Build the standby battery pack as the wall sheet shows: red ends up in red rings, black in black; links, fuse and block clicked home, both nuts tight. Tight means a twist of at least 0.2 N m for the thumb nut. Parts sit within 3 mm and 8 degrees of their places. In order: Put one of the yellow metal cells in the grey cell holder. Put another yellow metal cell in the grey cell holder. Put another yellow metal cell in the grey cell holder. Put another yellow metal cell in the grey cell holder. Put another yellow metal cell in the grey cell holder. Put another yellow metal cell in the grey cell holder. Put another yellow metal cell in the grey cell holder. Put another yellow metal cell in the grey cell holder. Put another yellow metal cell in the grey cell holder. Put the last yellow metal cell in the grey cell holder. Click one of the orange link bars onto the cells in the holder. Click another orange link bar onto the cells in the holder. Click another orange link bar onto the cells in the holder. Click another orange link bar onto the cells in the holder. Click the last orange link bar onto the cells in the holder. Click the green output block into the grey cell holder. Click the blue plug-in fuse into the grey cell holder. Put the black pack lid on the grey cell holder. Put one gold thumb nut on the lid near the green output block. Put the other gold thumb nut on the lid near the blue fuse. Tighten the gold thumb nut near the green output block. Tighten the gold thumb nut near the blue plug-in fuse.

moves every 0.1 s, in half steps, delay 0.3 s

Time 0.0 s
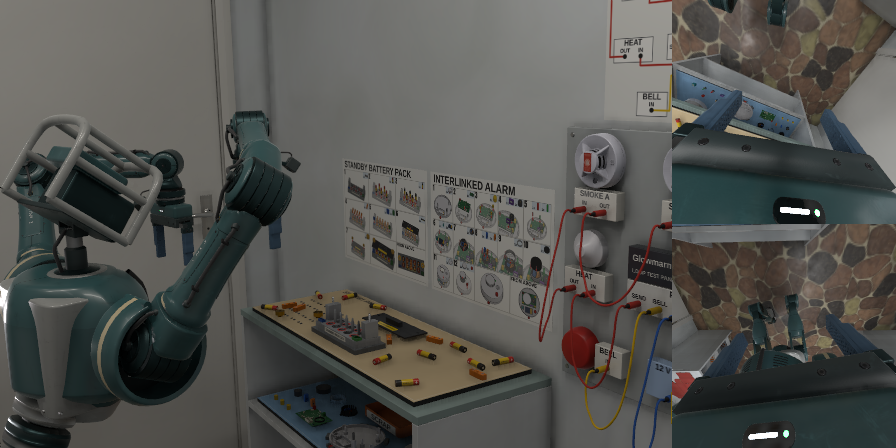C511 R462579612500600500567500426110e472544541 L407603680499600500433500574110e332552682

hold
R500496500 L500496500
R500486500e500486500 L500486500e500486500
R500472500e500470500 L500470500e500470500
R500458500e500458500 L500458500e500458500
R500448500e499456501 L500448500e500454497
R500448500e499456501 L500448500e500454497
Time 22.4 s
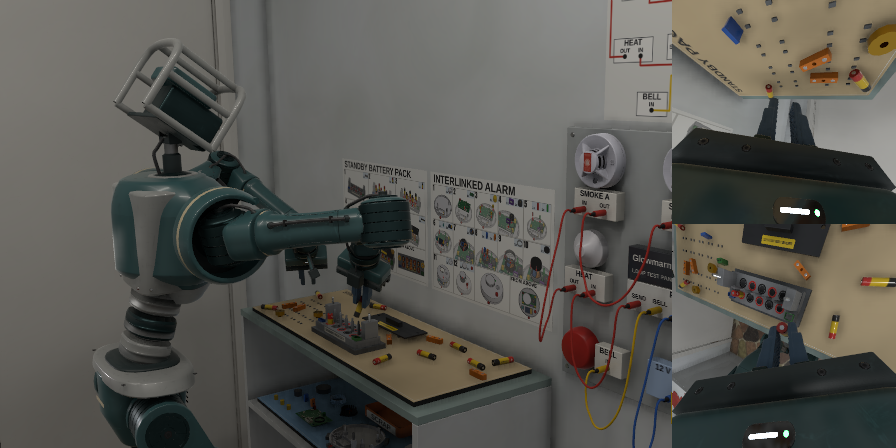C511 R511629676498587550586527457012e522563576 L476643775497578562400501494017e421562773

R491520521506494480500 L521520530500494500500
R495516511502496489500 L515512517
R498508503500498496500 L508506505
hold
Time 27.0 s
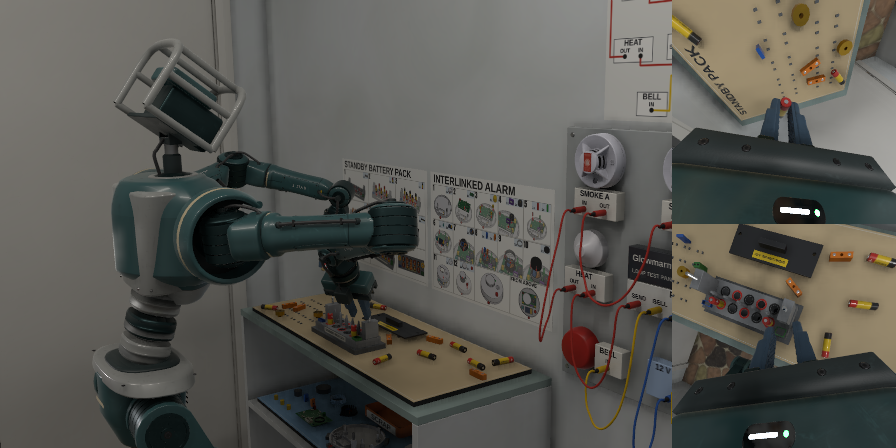C511 R512637678525584549588501453024e525568585 L487631770474594523403475495012e430562769

R518546461492522502500 L525486390437514505500
R510536478494512501500 L528498390437514502500
R505522489497506501500 L527506391436512499500
R502510497 L527518396437510495500
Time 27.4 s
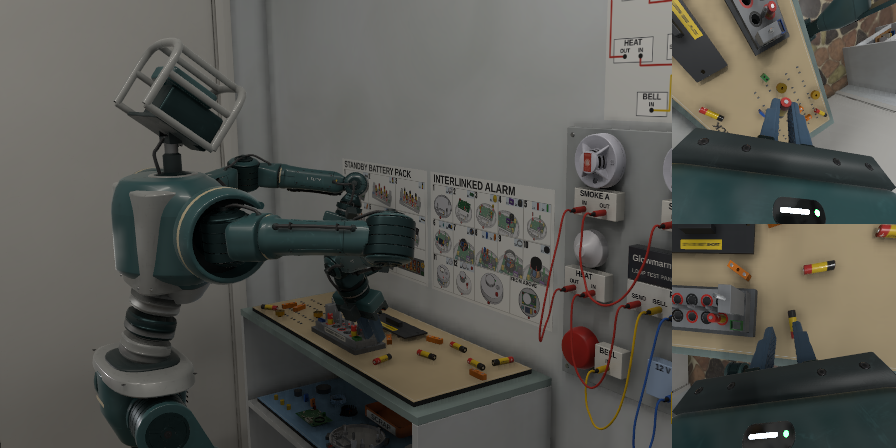C511 R520647662532589531571500429024e523571578 L493624744465591480407469522012e437564764

R500504500 L524530404441508493500
Re502494504 L519544422452506493500
L516552441463504495500
L510554466476502496500
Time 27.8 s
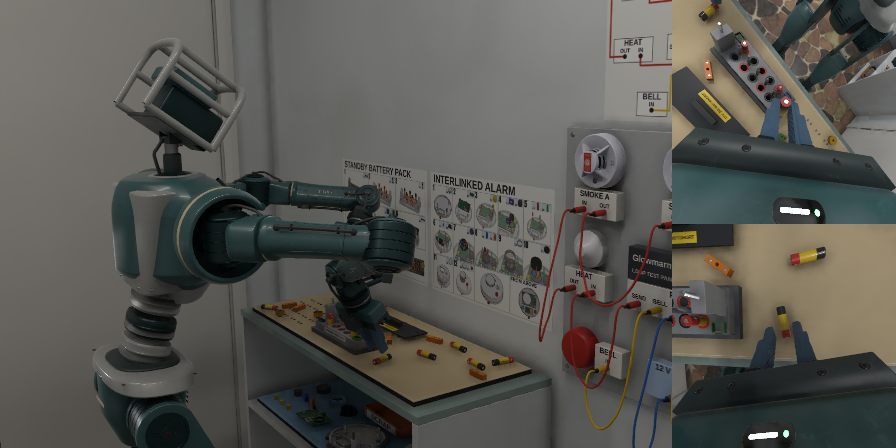C511 R521651659533590528567498426024e523574578 L499626722463574444410485540012e444575759

L504552483488500497500
L502538494
L501524498
L502510501
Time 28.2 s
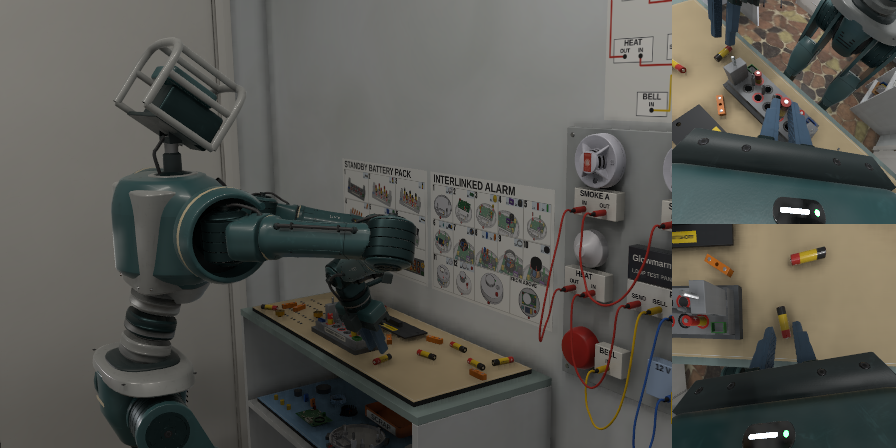C511 R521651659533590528567498426024e523573578 L502637711463560429411498545012e448588753

L499504502
hold
hold
hold
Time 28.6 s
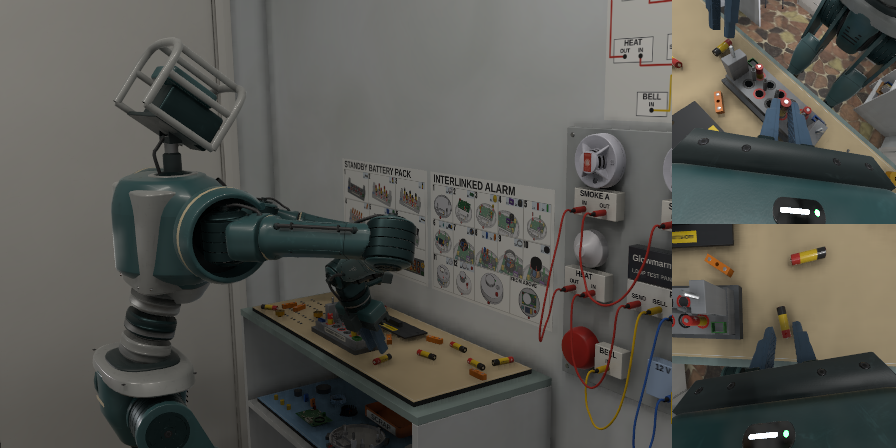C511 R521651660533590528568498426024e523573578 L502641711464560428410499544012e449591751

R500508500 L498504496
R500516500 L494508494
R500524500 L493512496
R500524500501502503500 L495512497
R500522500 L497514498
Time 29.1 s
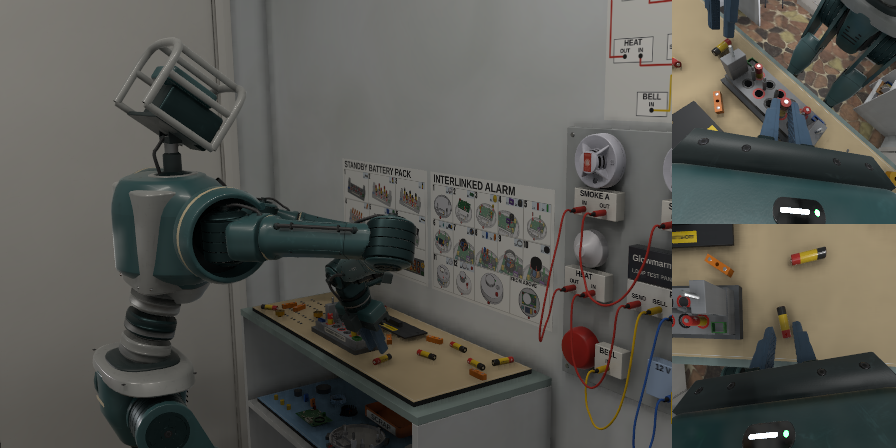C511 R521651660533590528568498426024e523573578 L502641711464560428410499545012e449591752

R500516500500500500500 L498514499
R500510500 L500514500
L500512500
L500508500
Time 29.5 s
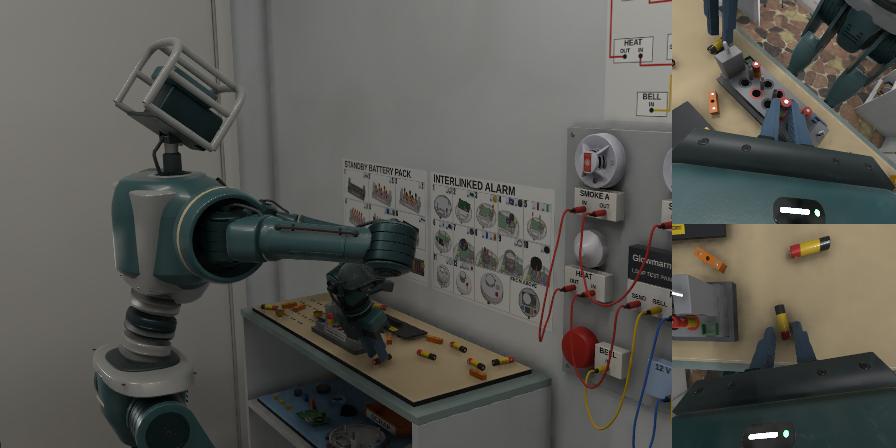C511 R521656660532590528567499426024e523576579 L501644710464560428410499545012e448593752

hold
hold
hold
L500508500
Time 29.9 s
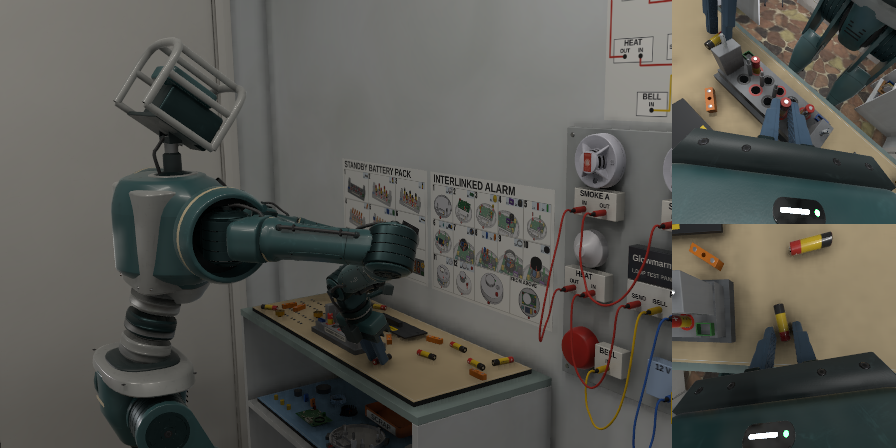C511 R521658660533590528567499426024e523577579 L501646710464560428410499545012e448594751

L500516500
L500520500
L500514500
L500508500
R500500500500500500475 L500504500500500500510
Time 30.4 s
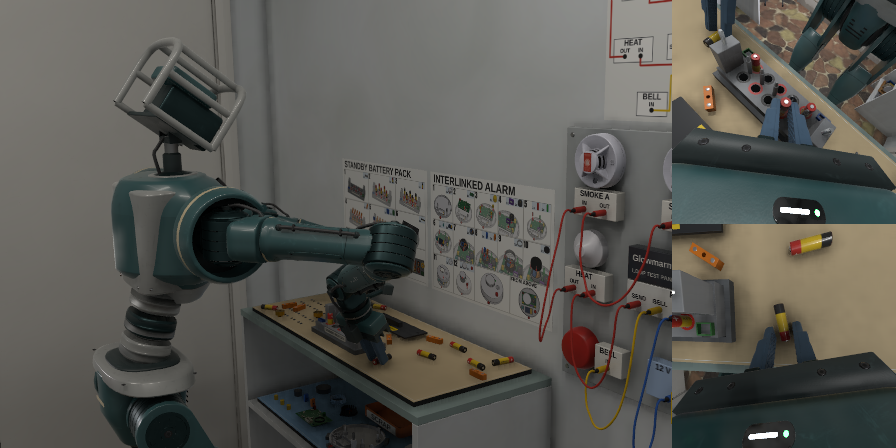C511 R521657660533590528567499426024e523577579 L501648710464560428410499544012e448595751

L500502500500500500505
hold
hold
R500498500 L500498500
